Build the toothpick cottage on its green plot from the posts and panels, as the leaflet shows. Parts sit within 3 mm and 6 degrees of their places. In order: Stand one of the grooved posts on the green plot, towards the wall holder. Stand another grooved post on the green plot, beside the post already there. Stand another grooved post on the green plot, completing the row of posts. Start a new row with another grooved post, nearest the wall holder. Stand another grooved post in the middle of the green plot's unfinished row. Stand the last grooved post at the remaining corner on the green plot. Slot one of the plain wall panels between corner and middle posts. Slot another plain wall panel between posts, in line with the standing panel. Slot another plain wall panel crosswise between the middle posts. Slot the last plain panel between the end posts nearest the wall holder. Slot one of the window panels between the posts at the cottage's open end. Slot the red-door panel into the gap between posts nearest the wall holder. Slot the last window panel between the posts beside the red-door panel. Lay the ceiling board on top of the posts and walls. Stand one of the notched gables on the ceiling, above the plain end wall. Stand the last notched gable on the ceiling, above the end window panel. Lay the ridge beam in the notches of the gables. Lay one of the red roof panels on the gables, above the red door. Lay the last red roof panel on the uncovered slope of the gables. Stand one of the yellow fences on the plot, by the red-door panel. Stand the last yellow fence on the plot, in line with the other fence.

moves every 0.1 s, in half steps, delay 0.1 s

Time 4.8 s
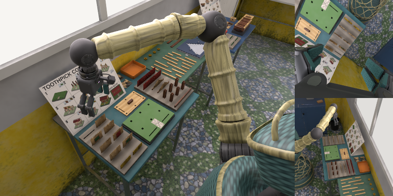C546 R452643377499600500471500404112e561586428

hold
R501494498
R500482500e500484500
R500468500e500466500
R501456498e500456500
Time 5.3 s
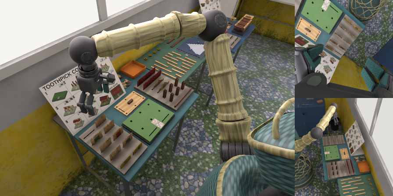C546 R452640378499600500471500404112e562585428

R501448498e501454498
R500448500e501456498
R501458498e500458500
R499458497e498458499
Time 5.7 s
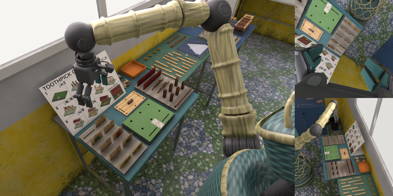C546 R452629377499600500471500404112e562575428

R498458499e498458499
R501460498e500460500
R501464498e500462500
R500474500e498464504
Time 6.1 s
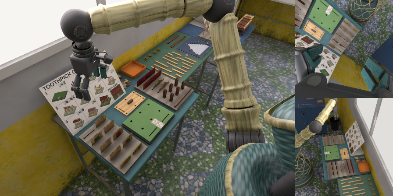C546 R452621377499600500471500404112e562566428

R500488500
hold
hold
hold
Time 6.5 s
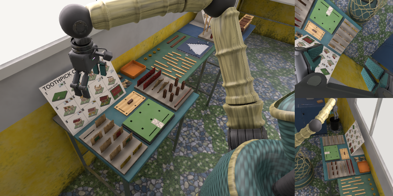C546 R452618377499600500471500404112e562561428

hold
B500500499
B500500492
B500500478
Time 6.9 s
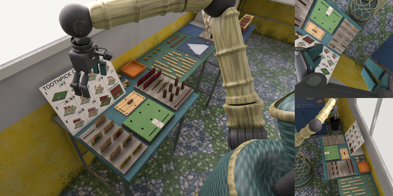C546 R452618378499600500471500404112e562561428

B500500462
R504498502 B500500449
R504500502 B500500440
R502500501 B500500434
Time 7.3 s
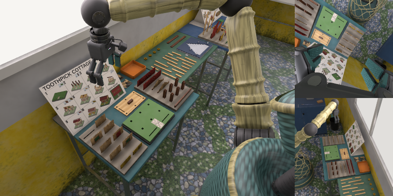C546 R465618396499600500459500409112e577561431

B500500431
B500500433
R501498498 B500500439
B500500448
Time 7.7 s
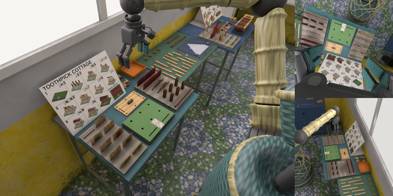C546 R490618421499600500441499419112e607561433

B500500460
R496500498 B500500475
R495500497
hold
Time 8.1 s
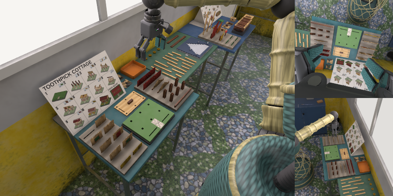C546 R505618431499600500433499426112e625561430

hold
hold
R502500501500500500460
R505506509500500500460
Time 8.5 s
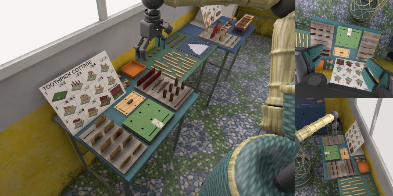C546 R504618431499600500433500425112e625561430

R512514517500498500460
R523538531500498500460
R529564541500498500461e525532530
R530582544500496500500e527540536
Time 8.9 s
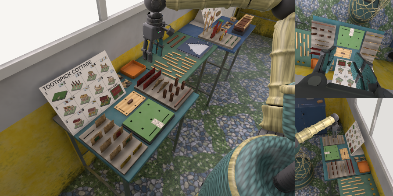C546 R508624436499600500434500425043e628563432

R529588545500496500500e527542536
R532588544501496498500e526542533
R531588542501496498500e524542532
R529590541500496500500e523542531
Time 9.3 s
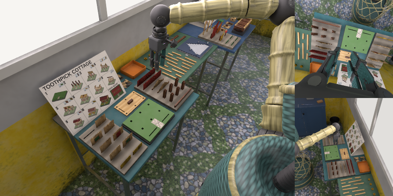C546 R515644446500600500437500423031e633573440

R527592540500496500500e522540528
R528592538502496501500e518542527
R527592536502496501500e516542526
R524594534500496500500e512542526
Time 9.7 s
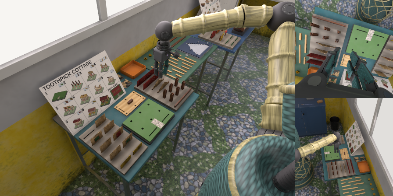C546 R521665455500600500439500421031e638582447

R522594533e508540524
R520588528e505538522
R517578520502498501500e502532519
R510560512e498522513
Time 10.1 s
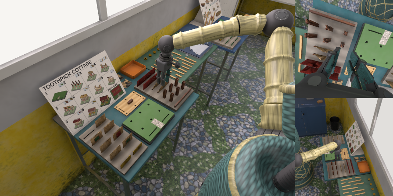C546 R526685462500600500440500420031e640591452

R504542506e496516509
R501524503e495510506
R500512500e496504503
R499506497e497502501
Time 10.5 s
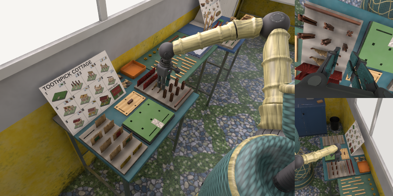C546 R527694464499600500441500419031e639595455

hold
hold
hold
R501500498
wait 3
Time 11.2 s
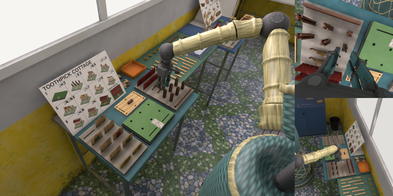C546 R527694463499600500441500419031e639595455

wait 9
R499498497
hold
hold
hold
R502508501
R506518501
R504530500
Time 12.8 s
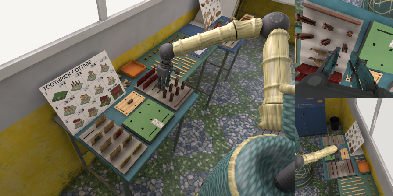C546 R527696463499600500441500419031e639595455

R500534500
R500532500e489516508
R501526498
R501518498500500500500
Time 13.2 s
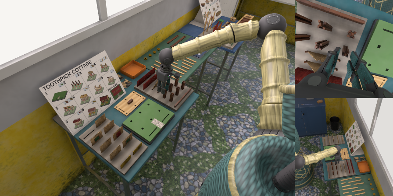C546 R527703463500600500441500419031e638598456

R498508499
R498502499
hold
R500500500500500500468
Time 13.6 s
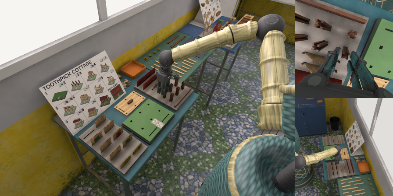C546 R527705463500600500441500419031e637598457

hold
hold
hold
hold
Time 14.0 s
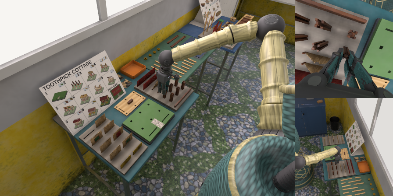C546 R527705464500600500441500419015e637598457

hold
R501484498
R497470496
R484462483
R469462467e477480493
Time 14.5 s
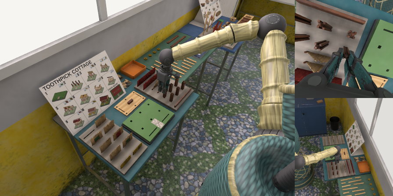C546 R527702463499600500441500419015e638597456

R449464446e453474491
R432468429e429466485
R422474419e417464484
R421480417e413468482
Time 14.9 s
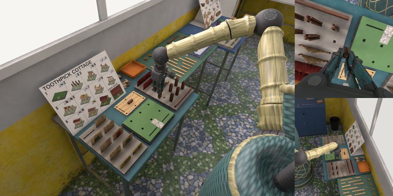C546 R517694452500600501441501419015e628591453

R421486417e412472479
R420490418e411478477
R420494418e408482475
R421500417e407486472
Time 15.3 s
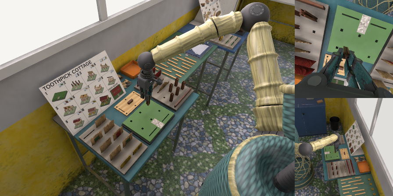C546 R499691434500600501441501419015e607584448

R424508423e411492472
R433516432e418498476
R453522450e439504483
R474526472e461510492
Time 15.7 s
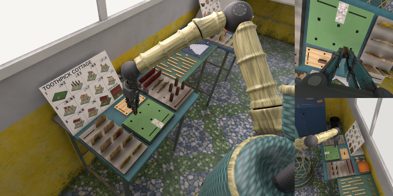C546 R482692417500600500441501419015e587582442

R489522490
R496514498
hold
R500504500
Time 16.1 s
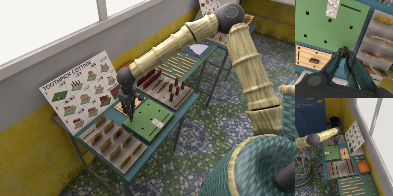C546 R479697413500600500441500419015e581583441

R502502501
hold
hold
hold
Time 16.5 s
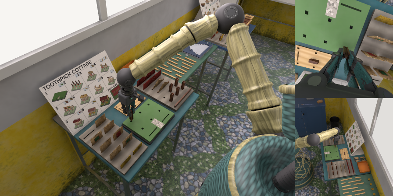C546 R479697413500600500441500419015e581583441

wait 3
R497504501
R496510503
R499512502
R500512500499502502500
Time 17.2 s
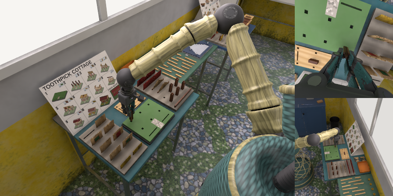C546 R478698414500600500441500419015e581584441

R501510498
R501508498500500500500
R498508499
R498510499
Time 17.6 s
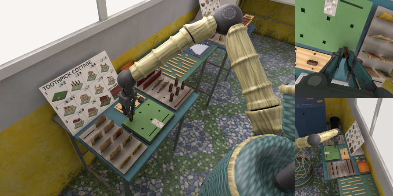C546 R479701414499600500440499420015e580584441

R500510500
R500508500
R501506498
hold
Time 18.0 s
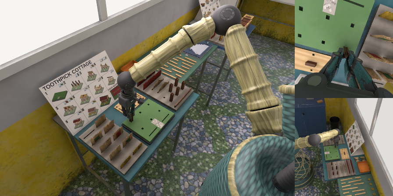C546 R478703414499600500440499420015e579585442

hold
R500502500500500500513
hold
hold
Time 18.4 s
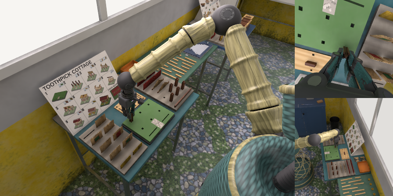C546 R478703414499600500440499420016e579585441

hold
hold
hold
R500478500e510498503
R502456501500500500504e520490501
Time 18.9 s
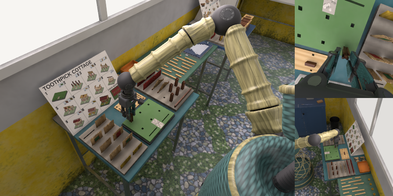C546 R479703414499600500440499420028e579585441

R511444510e533482501
R523442525e547482505
R542450545e566488515
R560460565e585496522
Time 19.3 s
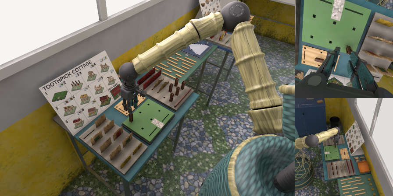C546 R481692416499600500440499420032e587582442

R570472575e591504524
R571480577e591510524
R571488577e587514523
R573492578e586518520
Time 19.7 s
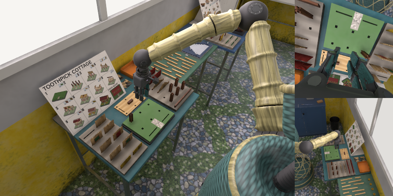C546 R498685434499600500440499420032e607582447

R575496579e583522516
R572498580e582524514
R572502580e578528514
R573504578e576532513
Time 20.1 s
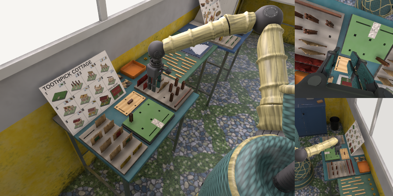C546 R514684452499600500440499420032e626588451

R573510578e573532509
R569514576e567534508
R564520569e559534507
R557526561e547532505
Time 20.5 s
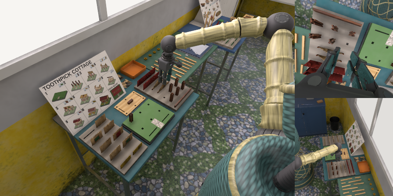C546 R530687469499600500440499420032e643595454

R539528544e529526505
R522526524e513516504
R509520509e503508504
R502512501e498504504
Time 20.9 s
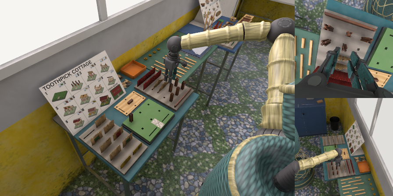C546 R538693478499600500440499420032e651601455

R499506497
R499504497
hold
hold
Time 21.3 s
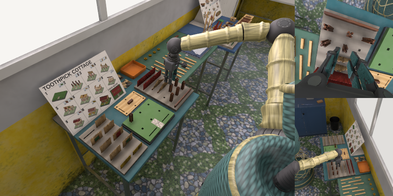C546 R538694477499600500440500420032e651602456

hold
R498508499
R500518500
R500528500
R500534500
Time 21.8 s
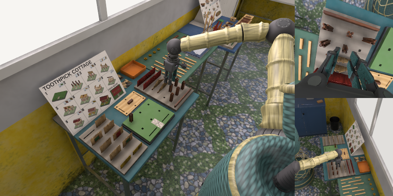C546 R538696478499600500440500420032e651602456

R500534500
R500528500e495512506
R498516499e496510505
R499508497e499506502
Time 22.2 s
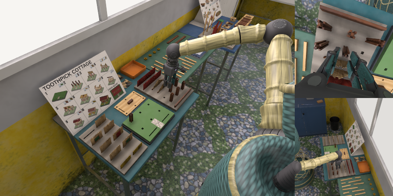C546 R538704478499600500440500420032e649604457

R501504498
hold
hold
R498498499501500498468
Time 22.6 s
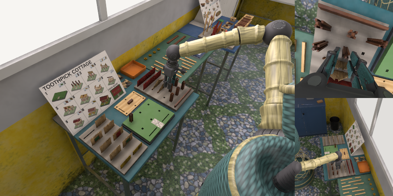C546 R538705478499600500440500420032e649605457

hold
hold
R501500498
hold
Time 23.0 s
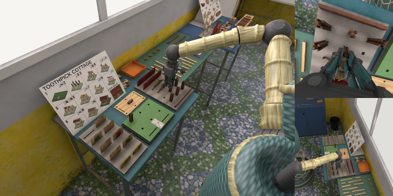C546 R538705478500600500440500420015e648605457

hold
R500486500
R497472496
R486462484
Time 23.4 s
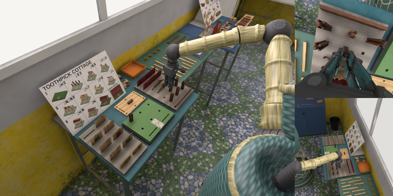C546 R538703478500600500440500420015e649604457

R470460470e485480495
R449462450e462472495
R432468433e438464494
R424474423e427460491
